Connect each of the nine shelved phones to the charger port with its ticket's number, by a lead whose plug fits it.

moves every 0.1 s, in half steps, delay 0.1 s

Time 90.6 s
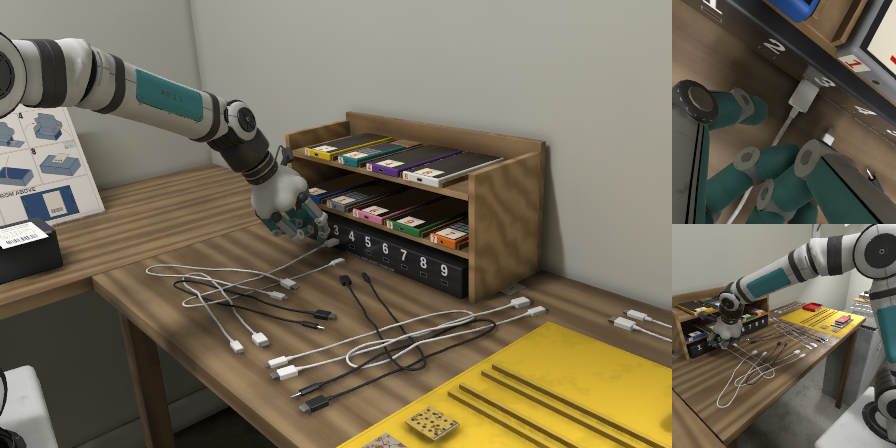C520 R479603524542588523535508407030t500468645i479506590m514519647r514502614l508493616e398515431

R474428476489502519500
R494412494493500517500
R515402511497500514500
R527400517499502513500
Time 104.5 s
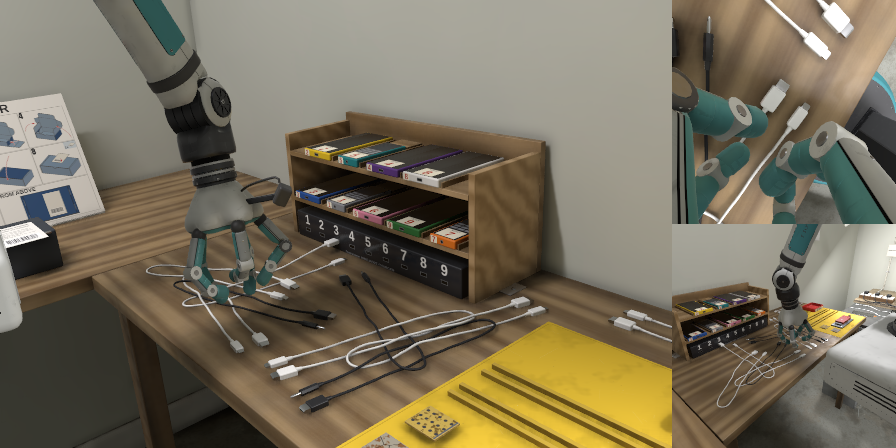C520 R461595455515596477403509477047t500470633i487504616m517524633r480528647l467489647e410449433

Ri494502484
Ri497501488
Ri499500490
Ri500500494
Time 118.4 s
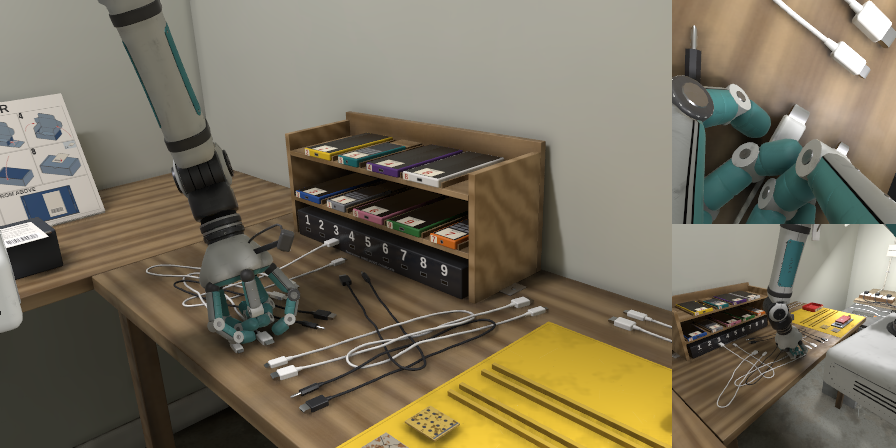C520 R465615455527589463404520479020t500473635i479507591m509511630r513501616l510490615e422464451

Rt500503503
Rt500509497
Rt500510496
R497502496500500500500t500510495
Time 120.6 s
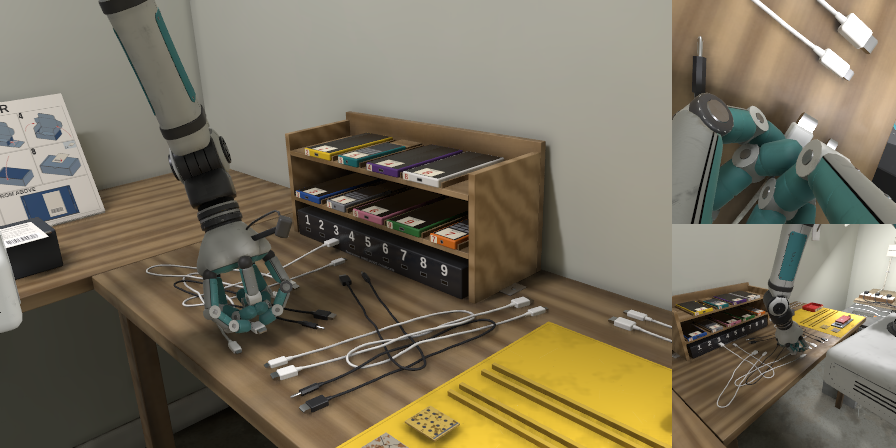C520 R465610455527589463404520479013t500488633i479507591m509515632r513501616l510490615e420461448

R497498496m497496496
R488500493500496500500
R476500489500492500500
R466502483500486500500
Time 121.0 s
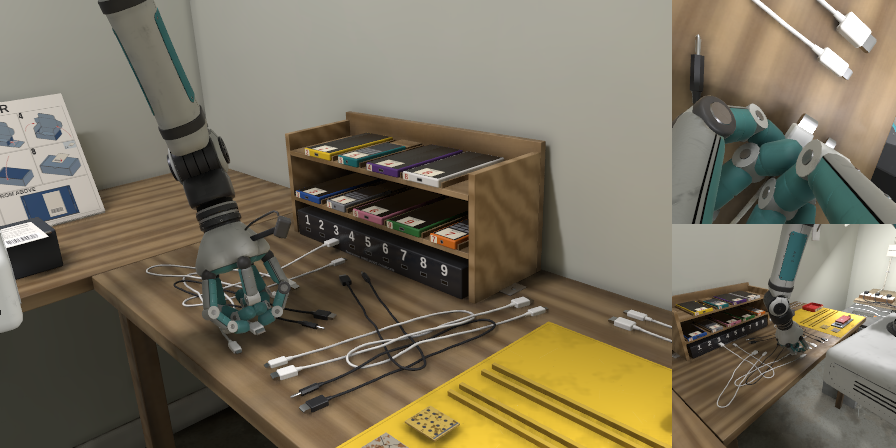C520 R464610454527589464405520478013t500488633i479507591m508516632r513501616l510490615e419460448

R462504479500484500500
R472508484500490500500
R486510492500496500500
R496510495
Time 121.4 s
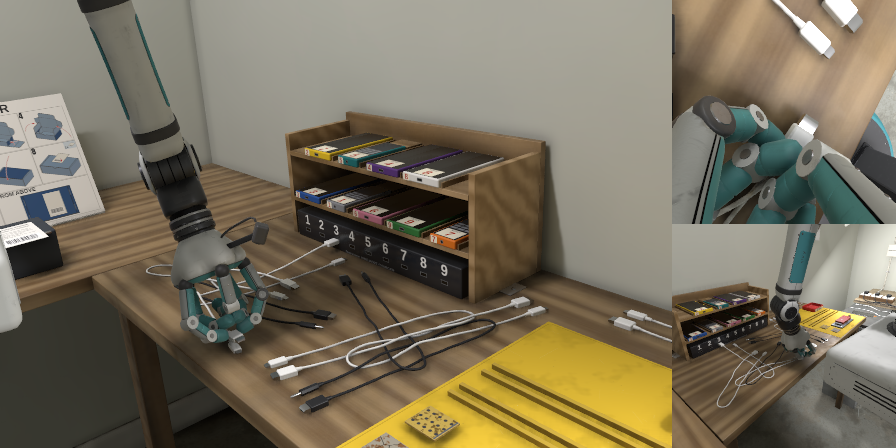C520 R457611451531589466407520469013t500488633i479507591m508516632r513501616l510490615e416459448

R499506497
R499502497
hold
hold
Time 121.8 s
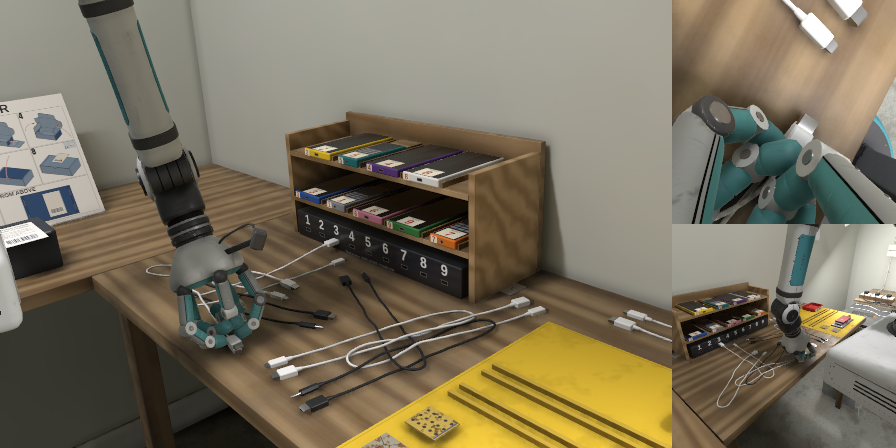C520 R456613451531589466407520468013t500488633i479507591m508516632r513501616l510490615e417460449

hold
hold
hold
R499500497
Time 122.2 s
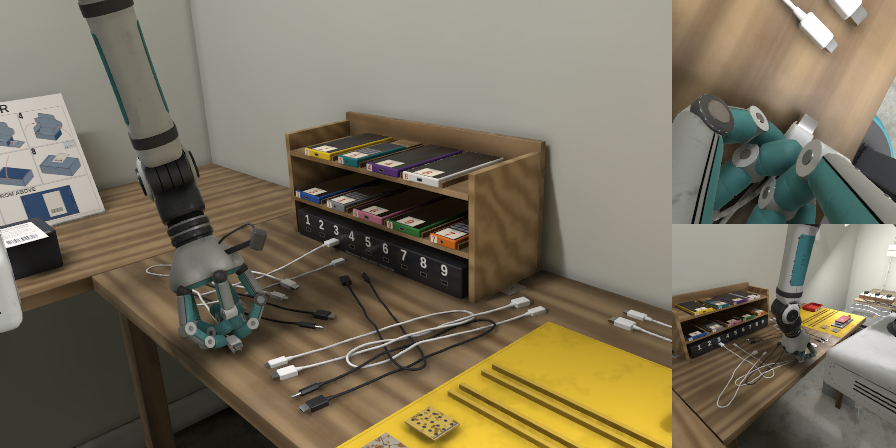C520 R456613451531589466407520468013t500488632i479507591m508516632r513501616l510490615e417460449

hold
hold
hold
hold
Rt500503498i501500502m498497498r500498499l501502499
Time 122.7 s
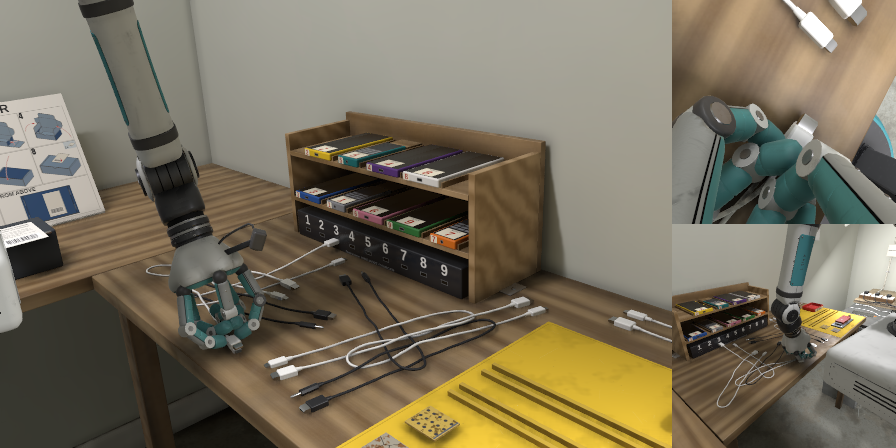C520 R456613451531589466407520468013t500488633i479507591m509516631r513501616l510490615e417460449

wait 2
Rl501502499
hold
Rt500501499r500498499
hold
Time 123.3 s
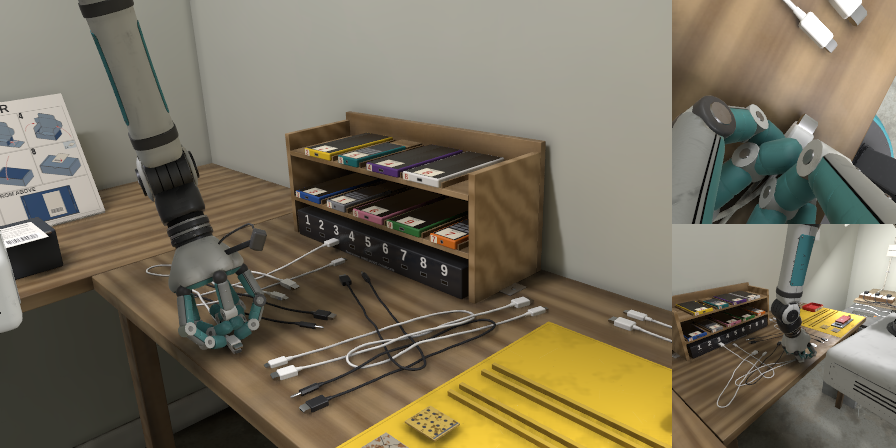C520 R456613451531589466407520468013t500488633i479507591m509516632r513501617l510490616e417460449

hold
hold
Rt500502499
R499500497t500501499
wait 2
R501500498
hold
Rt500499500m500498500
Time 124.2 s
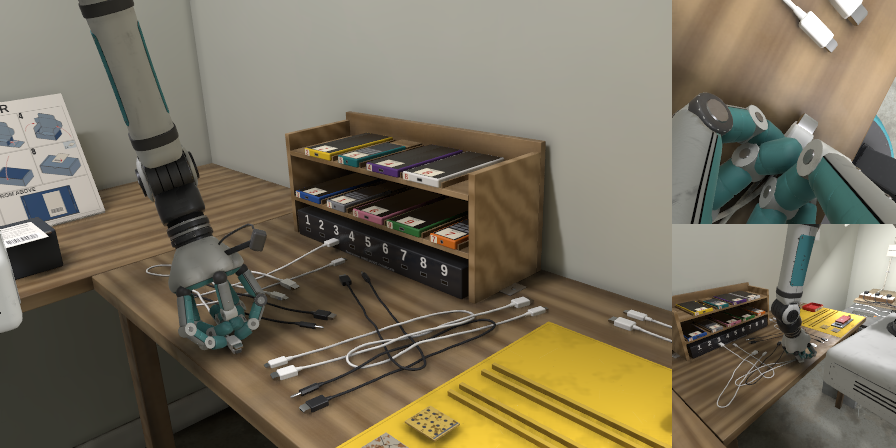C520 R456613451531589466407520468014t500487633i479507591m509516632r514501617l510490616e417460449

Rm502501501
Rt500499500
Rt500499500m502501501l501502499
Rm502501501
Rt500499500
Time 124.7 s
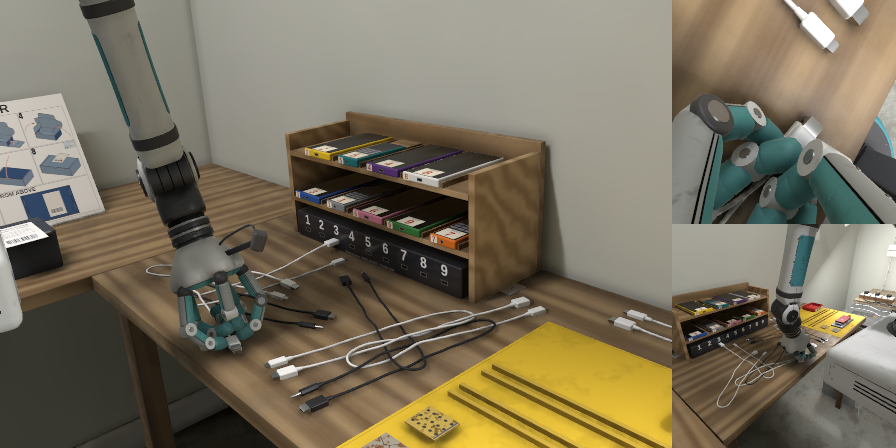C520 R456613451531589466407520468016t500485633i480507591m511517633r514502617l510489616e417460449

Rt500499500m502501501
hold
Rt500499500m501501501
Rt500499500m501501501
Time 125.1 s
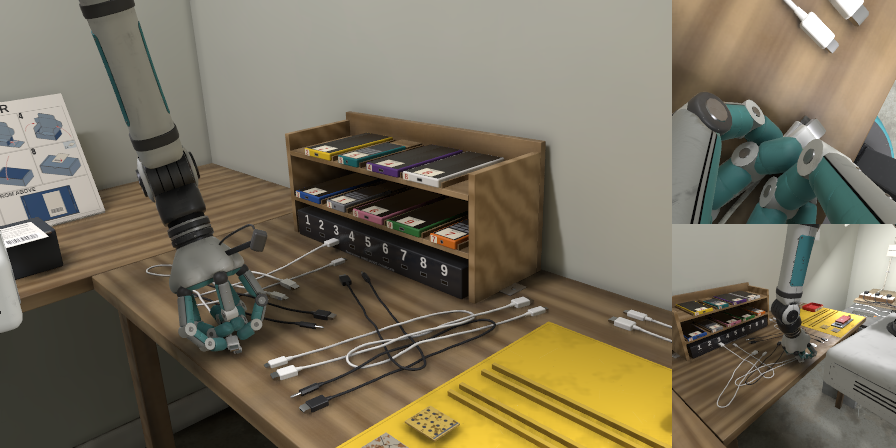C520 R456613451531589466407520468018t500484633i480507591m513517634r514502617l510489616e417460449

Rm501501501
Rt500499500m501502501
Rt500499500
R499498497t500486504m504505506r497486485l506513486
R498492499t500478506r497485484l506514484
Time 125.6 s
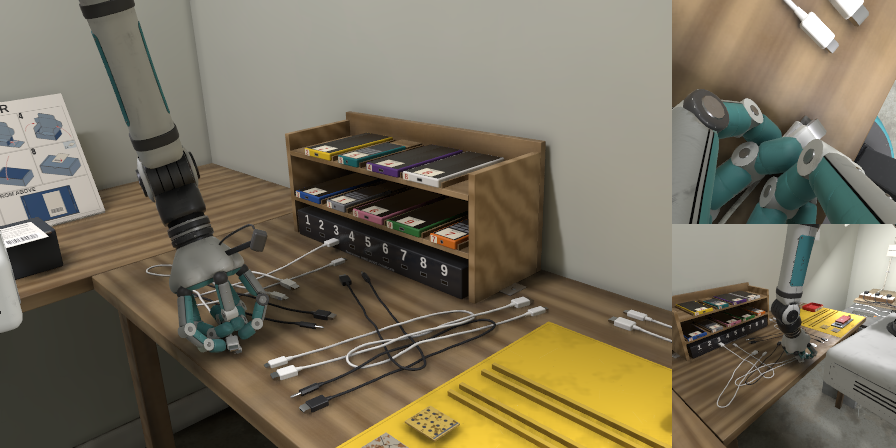C520 R456613451531589466407520468021t500482633i480507591m514519635r514502617l510490616e417460449

R497484501m504505506r497485484l506514484
R494476506497502501500m504505505r497485483l506514484
R491474511495506502500m504505505l506514484
R487478523489512503500m503505504
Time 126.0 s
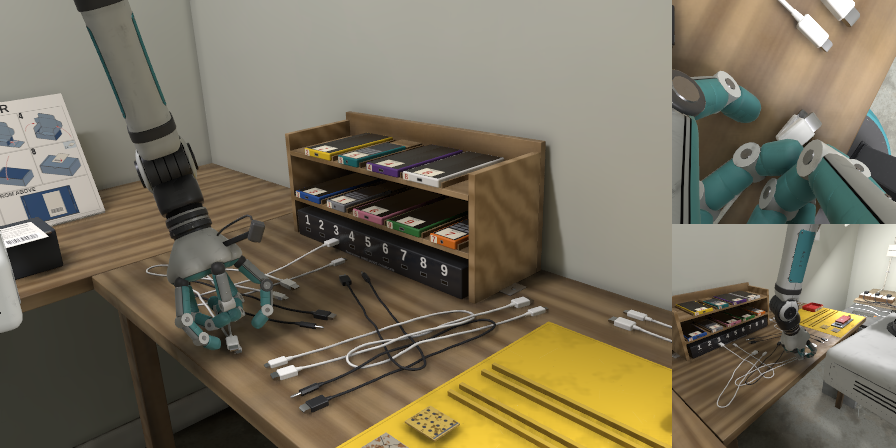C520 R455609452530588464406519470041t500461639i479507590m520526644r513501616l511490615e414458448

R483484530484516505500l506514484
R483490527485514503500
R488494518489510503500t500499501
R493496508
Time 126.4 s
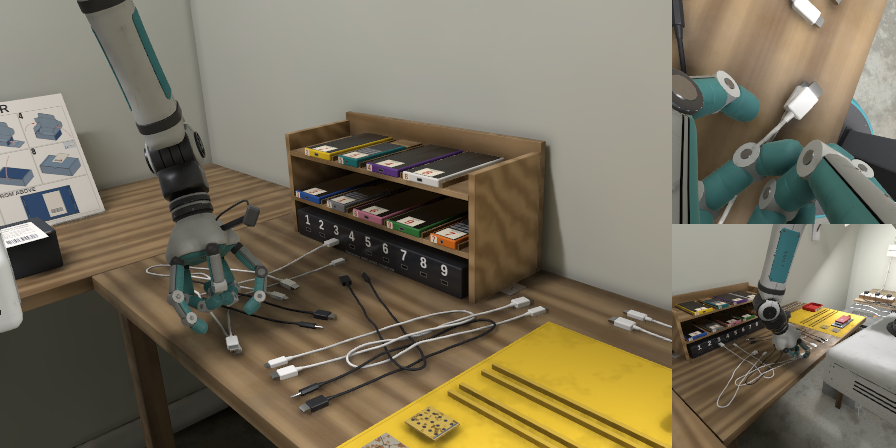C520 R452606458524585453404515477043t500461639i479507590m521529646r513501616l511490615e413460452

Rt500499501
R499498497t500499501
Rt500499501
Rt500493502m493491500
Rt500515500m494492501
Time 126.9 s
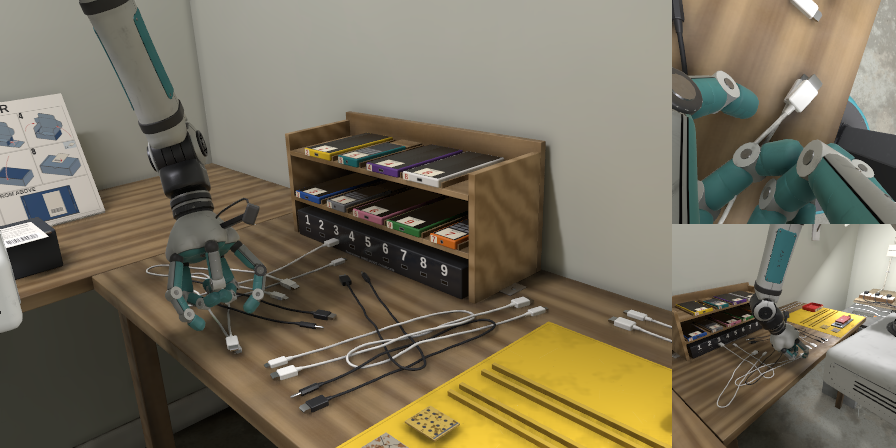C520 R451606458523585452403514478044t500459641i479507590m521529646r513501616l511490615e413461454

Rt500522500m494491501
Rt500522500m495492500
Rt500510501
Rt500501502
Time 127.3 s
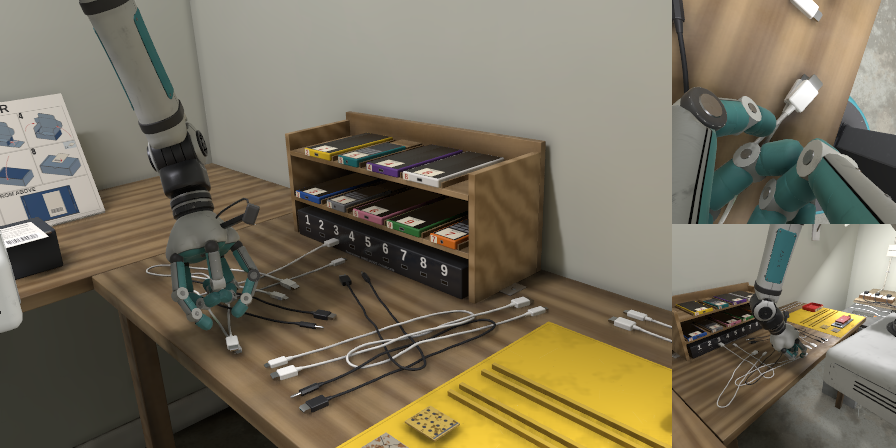C520 R451606458523585452403514478022t500479642i479507590m514519647r513501616l511490615e413461454

Rt500498503
Rt500497503
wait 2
R502500497500506500500t500501499r499495496l502504496
R504504493502514501500
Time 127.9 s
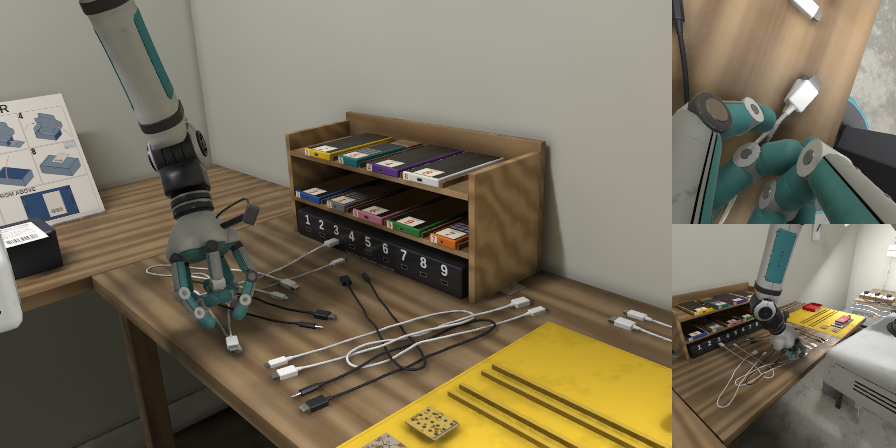C520 R451606458523585452403514478022t500477646i479507590m512516647r513501616l511490615e413461454

R509506489501520503500
R511508485501526503500t500501499r499496496l502504496
R511510485503526502500t500501499
R508510486503524502500t500501499
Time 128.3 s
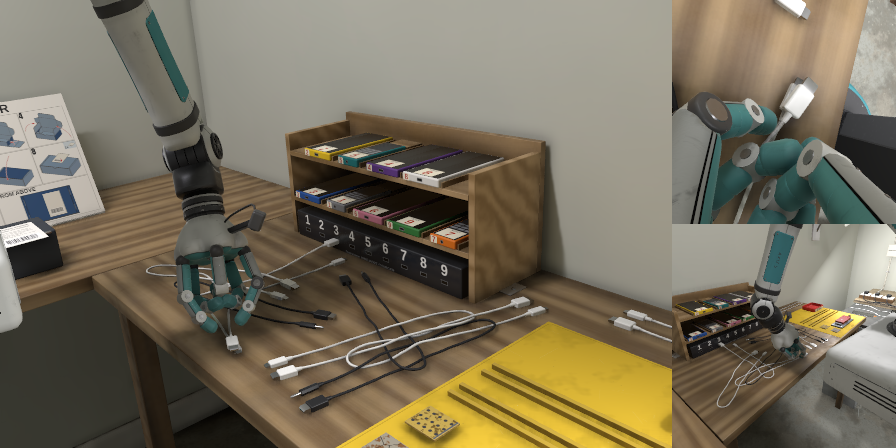C520 R453608456513585449401512495021t500478644i479507590m512516647r513501616l510490615e418463453

R506510490502516501500t500501499
R503512490t500501499
R501510494500502500500t500501499
R500506496
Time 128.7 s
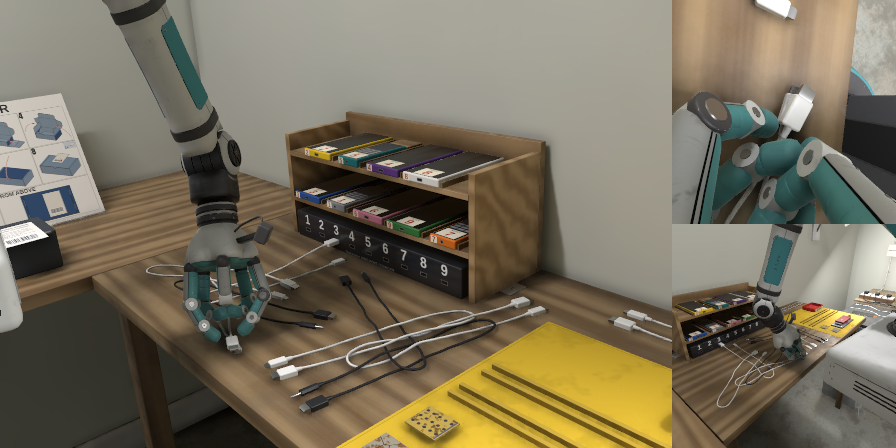C520 R454611455507586449401511505020t500480643i479507590m512516647r513501616l510490615e421465453

hold
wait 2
Rt500502502m498498500
hold
hold
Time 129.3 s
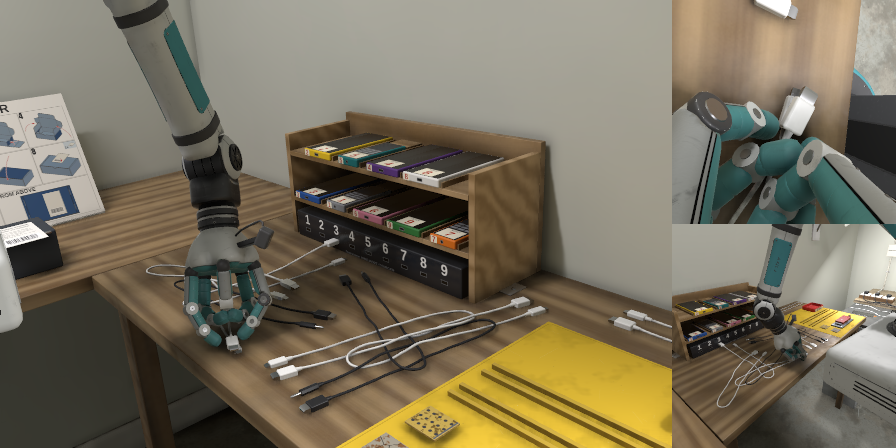C520 R454612454507586449401511505019t500481643i479507590m512516647r513501616l510490615e421465454

Rt500502501m499498500
Rt500502501m499498500
Rt500502501m499498500
Rt500503501m498498500
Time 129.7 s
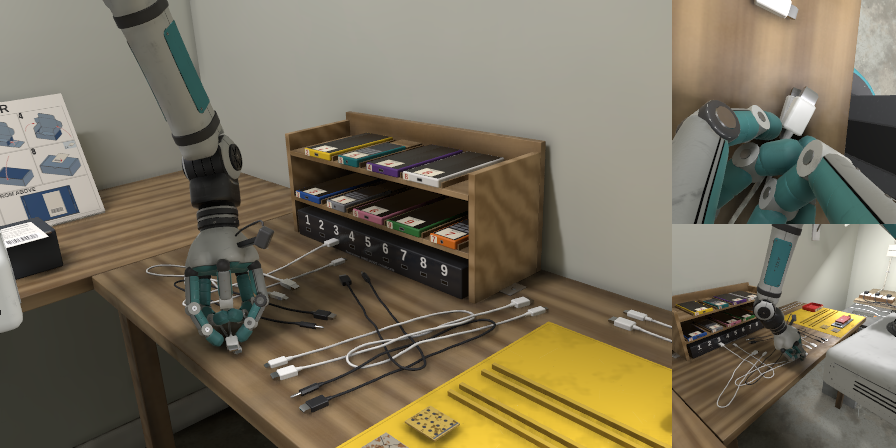C520 R454612454507586449401511505015t500484646i479507590m510513647r513501616l510490615e421465454

hold
R499500497t500503500m498498500
Rt500505499
Rt500507497m499498500
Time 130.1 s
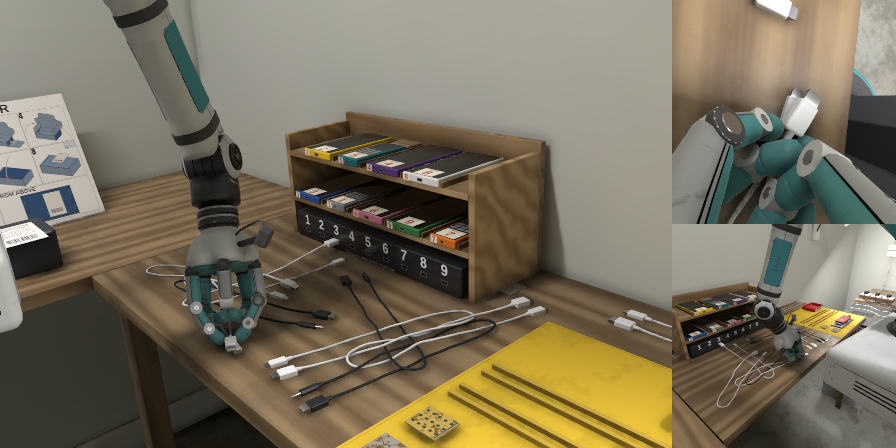C520 R454611454507586449401512505012t500486646i479507590m508512647r513501616l510490615e421465453

Rt500508496m499498500
Rt500508496m499498500
Rt500507496m498498500
Rt500504497
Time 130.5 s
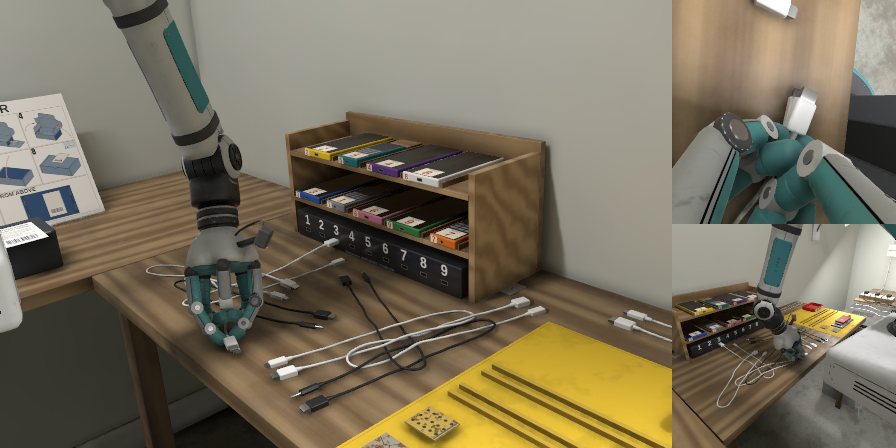C520 R454611454507586449401511505006t500493643i479507590m508510647r513502616l510490615e421465454

Rt500500499
Rt500497501
Rt500496501
Rt500496501
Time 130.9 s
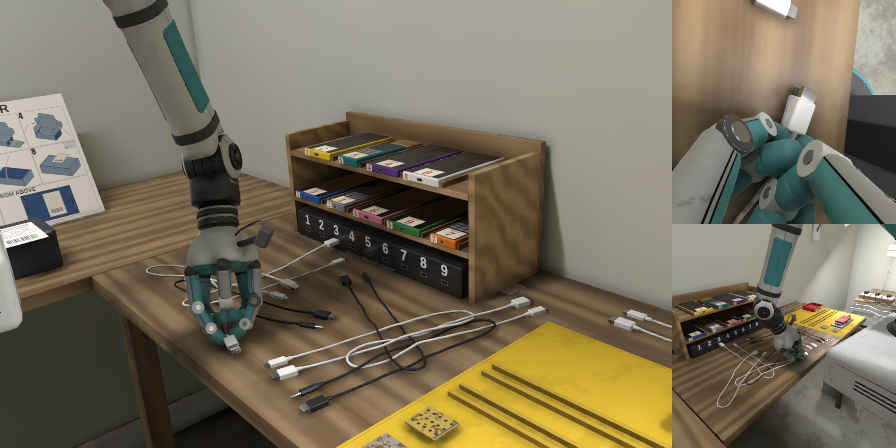C520 R454611454507586449401511505006t500491643i479507590m507509648r513502616l510490615e421465454

Rt500499500
R499496497t500503498
R499486497t500504498
R499480497t500504498
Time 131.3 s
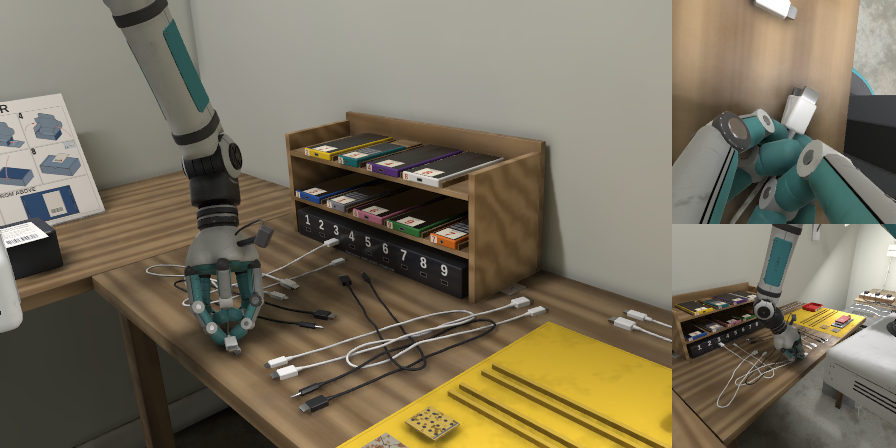C520 R454610454507586449401511505006t500492642i479507590m506509647r513502616l510490615e421465453

R499486497t500504498
Rt500504498
hold
hold
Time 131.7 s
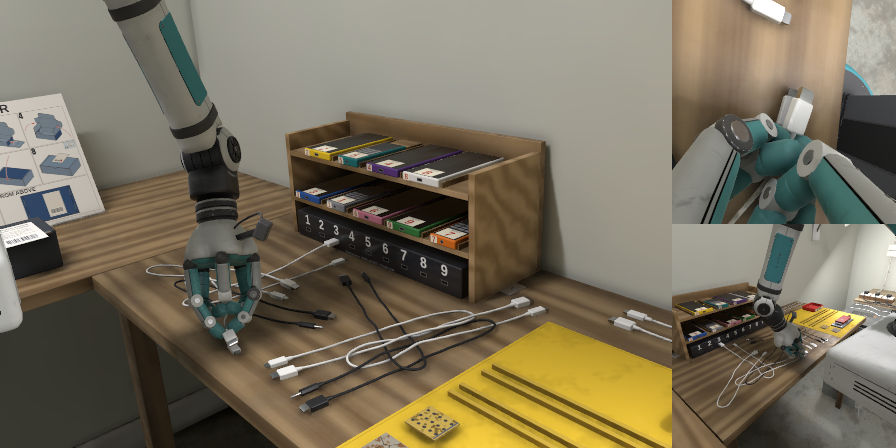C520 R454609454507586449401511505005t500494642i479507590m506510648r513502616l510490615e420463452

R503496506500492500500t500501499m499499499
R507494516499484502500
R511490525497476501500
R516490532496468503500
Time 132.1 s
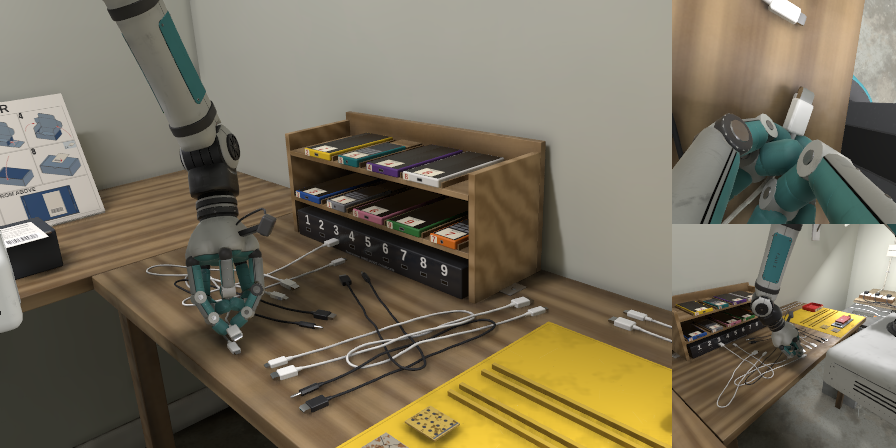C520 R456608458512585449401511494005t500494642i479507590m506510648r513502616l510490615e419464453

R517490535498466503500
R517490535496466503500
R517490535497466501500
R517490535497466501500
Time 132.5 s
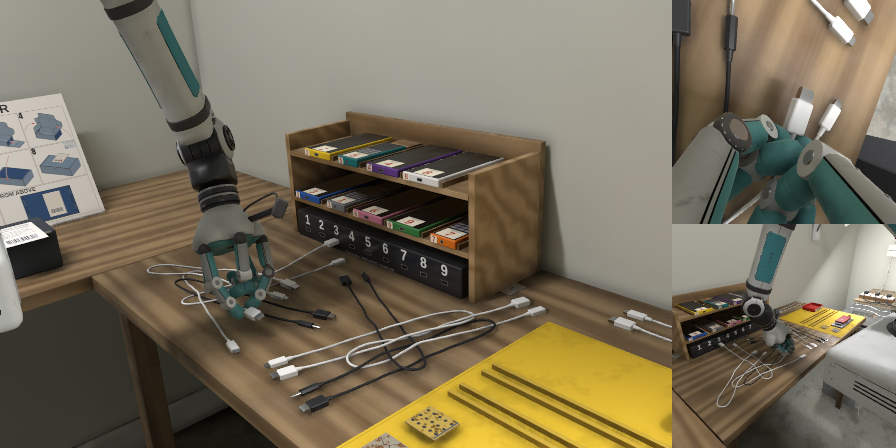C520 R460606466523584452406508468005t500494641i479507590m506510648r513502616l510490615e416464456

R517492535496464503500
R517496535496464503500
R517498535497466501500
R517498535496466500500
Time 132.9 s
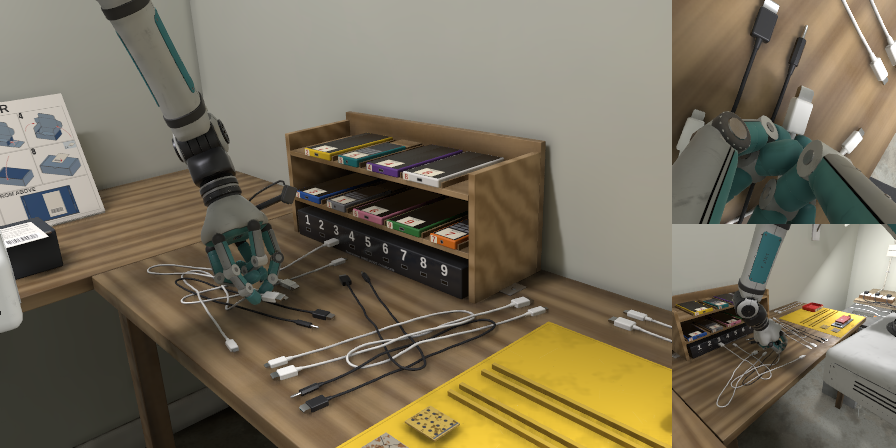C520 R464605474533583456416505447005t500494642i479507590m506510648r513502616l510490615e415465458

R518498533496466500500
R517498535496464500500
R517498535496464500500
R518500533498466499500
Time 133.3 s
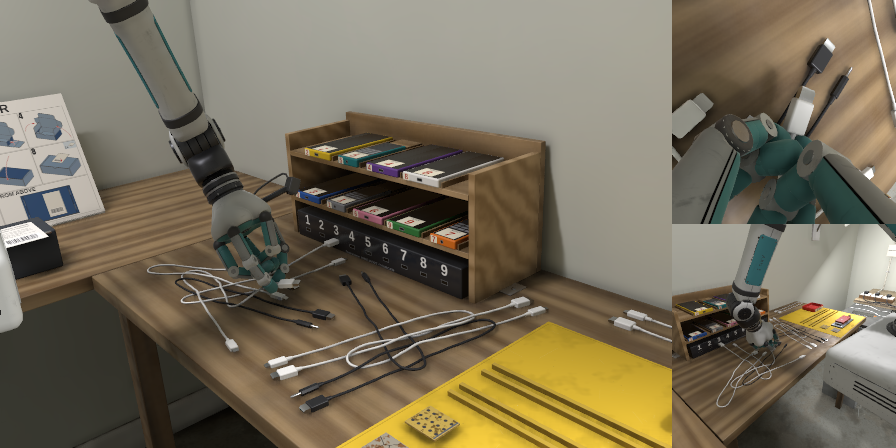C520 R469605483545582464435502424005t500494641i479507590m506510648r513502616l510490615e413466461

R518500533498466499500
R516498534496464500500
R517496535497464498500
R518498533497466498500
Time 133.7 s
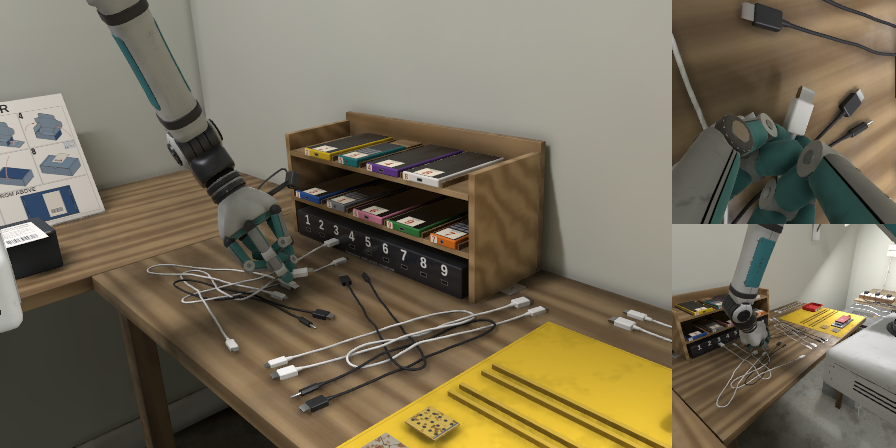C520 R473605492554581475458500409005t500494641i479507590m506510648r513502616l510490615e413467462

R518498533497466498500
R517498535497464498500
R518500533497464498500
R518502533497466496500
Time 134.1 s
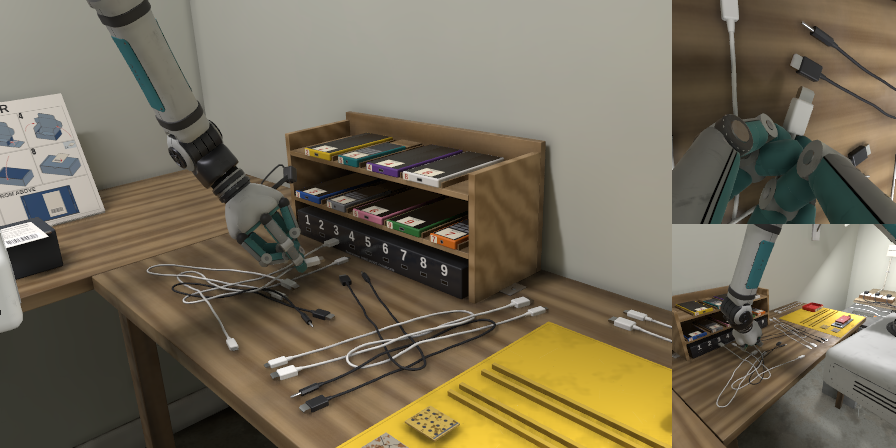C520 R477605500560579488484497401005t500494641i479507590m506510648r513502616l510490615e413468462

R518502533497466496500
R518502533497466496500
R518502533497464496500
R519502531499466497500
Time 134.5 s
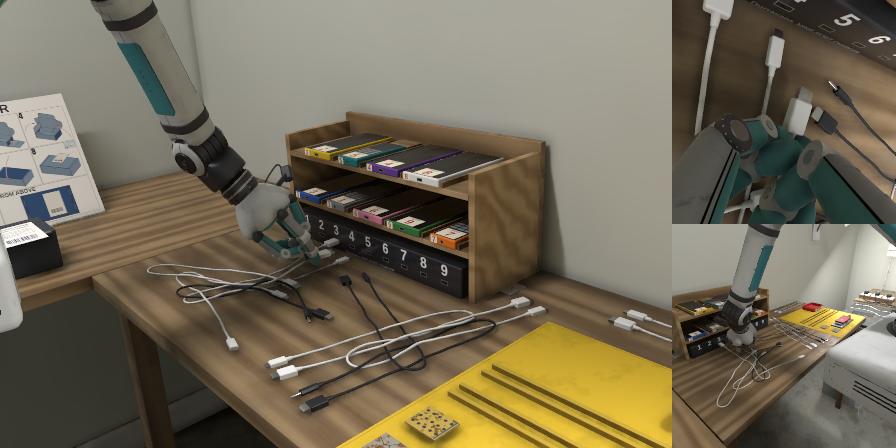C520 R482606508563577502510495401005t500494641i479507590m506510648r513502616l510490615e415469463

R521508528498474499500
R522512526498482499500
R521514521
R516512511
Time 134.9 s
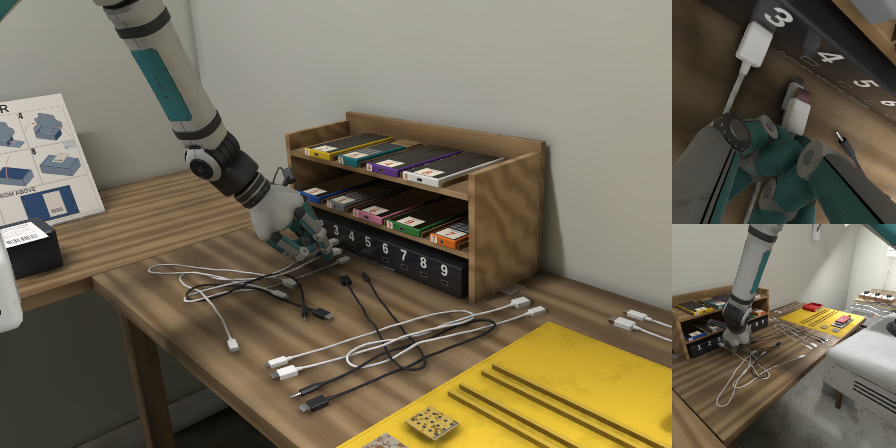C520 R486608514563577510524493403005t500494641i479507590m506510648r513502616l510490615e418472464

R507506504
hold
hold
Rt500503498
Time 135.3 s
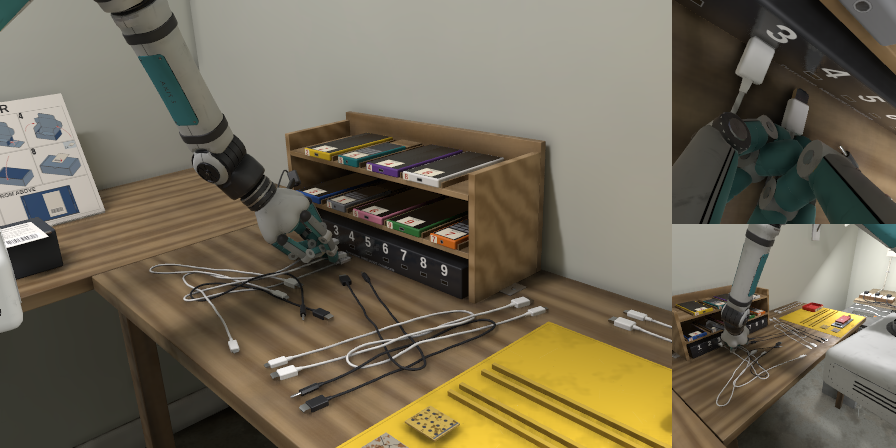C520 R487610516563577510524493403005t500494642i479507590m506510647r513502616l510490615e419474465

hold
R499500497
R499502497t500501499
R499504497t500500499m499499499
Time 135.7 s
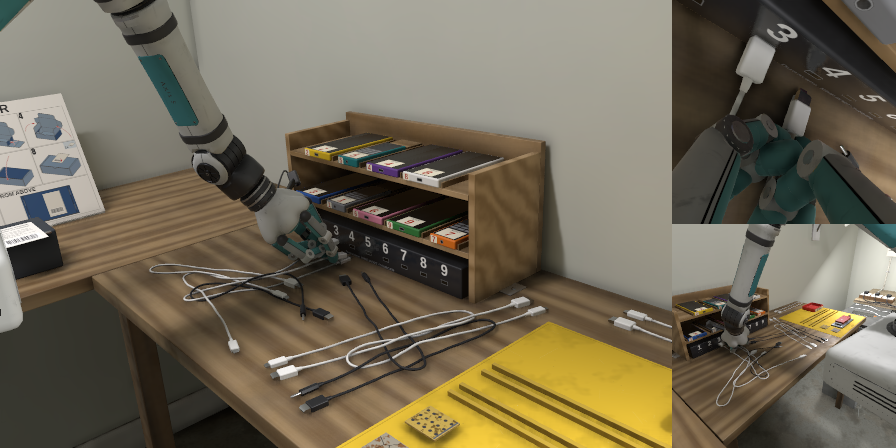C520 R487610516563577510524493403005t500495641i479507590m506511648r513502616l510490615e419474465

R497506496t500499500
R497506496
Rt500503498
R501494498
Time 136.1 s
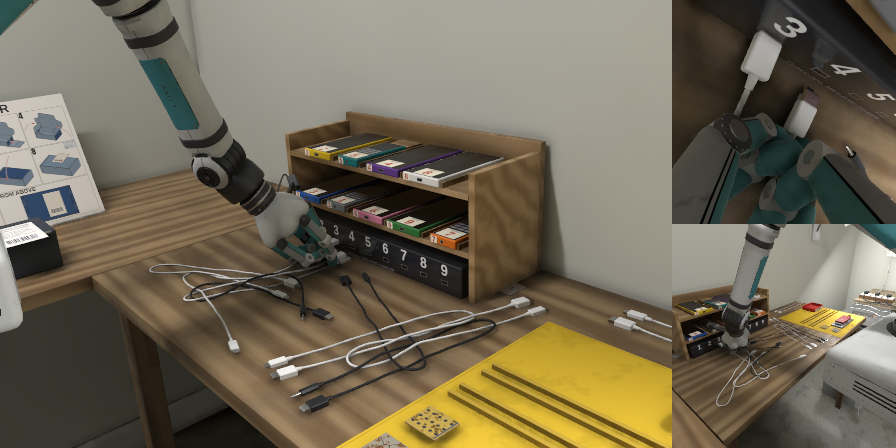C520 R487612515563577510524493403005t500494641i479507590m505511647r513502616l510490615e419475466

R501490498t500504497
R501490498
R501490498t500504497
Rt500504497
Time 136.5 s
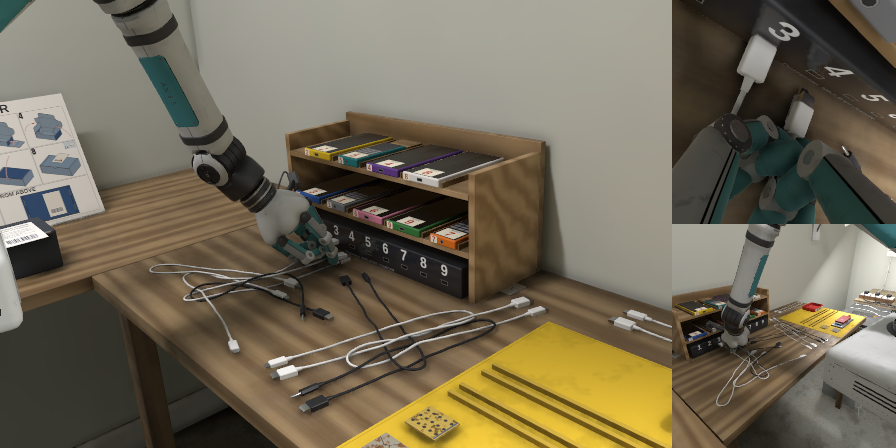C520 R487610516563577510524493403004t500496639i479507590m505512647r513502616l510490615e419474465

Rt500505497m499499499
hold
hold
R503496499505492498500
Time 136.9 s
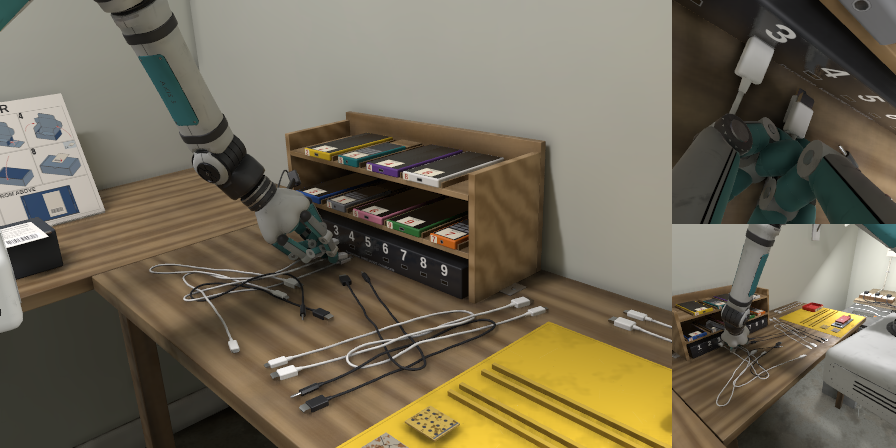C520 R488610516563577510524493403004t500497639i479507590m505512647r513502616l510491615e419474465

R506494501510486499500
R508494502513486498500t500501500i501499503l502504496
R505494503510486499500t500502499
R502494501507492499500t500501500
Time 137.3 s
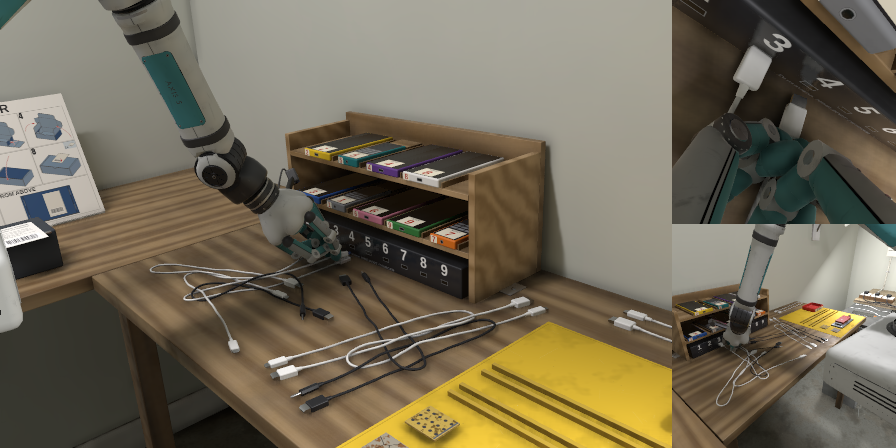C520 R489609517562575522534500406004t500496640i479507590m504511647r513502616l510491615e421473463

R501496498503498499500
Rt500501499
Rt500500499
hold
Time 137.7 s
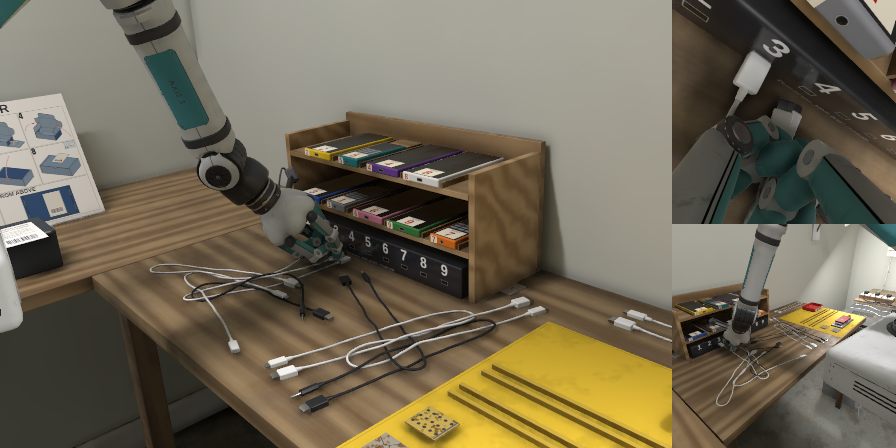C520 R489609517562575524535501406003t500496640i479507590m504511647r513502616l510490615e421473462

Rt500500501r497485484l506514484
R496494495
R492488493501498503500r497485484
R490484490501498510500t500500501
R485484485502498517500
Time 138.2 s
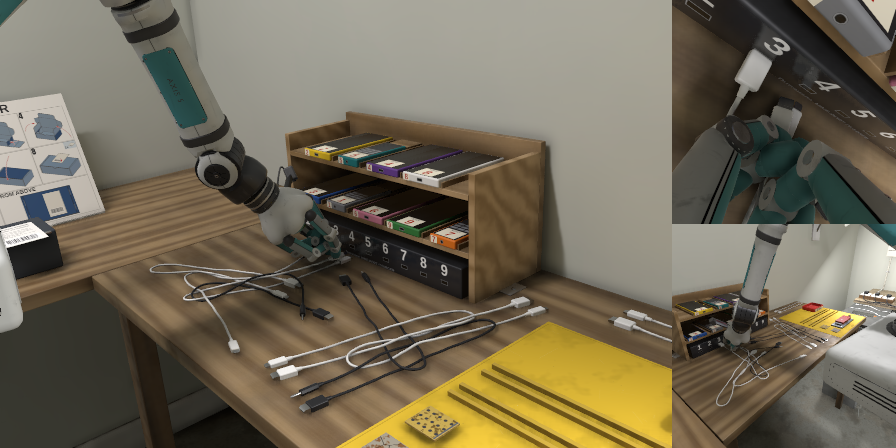C520 R488608516561576524535502407003t500495641i479507590m504511647r512501616l510491615e421470460

R482486483503498523500
R483490481504498525500
R485492485502498522500
R490492490503498515500t500500501
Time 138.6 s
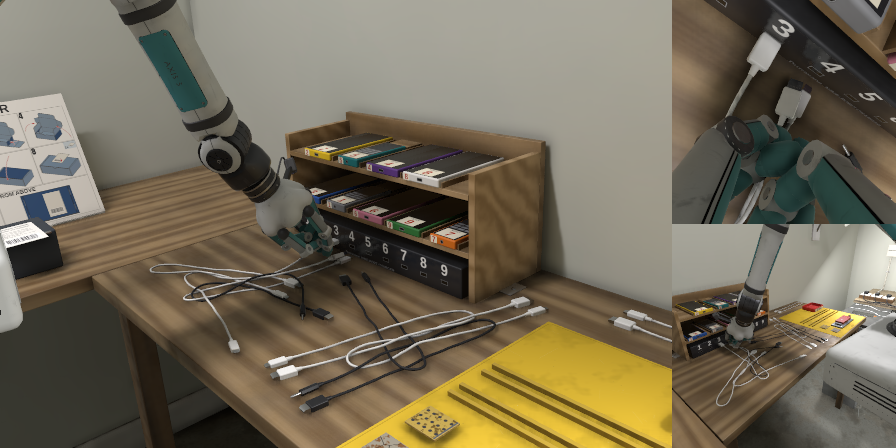C520 R484605513547584527536510407004t500495642i479507590m504511647r512501616l510491615e421466455

R492496493502498508500
hold
R499498497
Rt500500501
